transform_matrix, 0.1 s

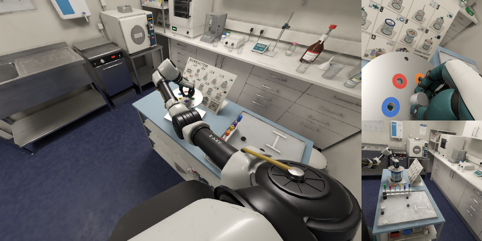R 610 -329 205, -1 -1 -100, -7 -100 2, 16, tips 16 32 125, 22 64 126, 4 62 125, -12 57 122, -27 58 109. Base. Head -25 50. Camera 65 -37 688, 58 -27 -77, -42 -91 0
matrix: 0.997 -0.071 -0.015 0.610 -0.071 -0.997 -0.015 -0.329 -0.013 0.016 -1.000 0.205; gripper: 0.016; thumb: 0.016 0.032 0.125; index: 0.022 0.064 0.126; middle: 0.004 0.062 0.125; ring: -0.012 0.057 0.122; little: -0.027 0.058 0.109
base: 0.000 0.000 0.000
head: -0.437 0.871

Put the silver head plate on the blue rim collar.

matrix: 0.997 -0.071 -0.014 0.610 -0.071 -0.997 -0.016 -0.328 -0.013 0.017 -1.000 0.201; gripper: 0.001; thumb: 0.019 0.059 0.114; index: 0.020 0.045 0.119; middle: 0.005 0.053 0.121
head: -0.435 0.872
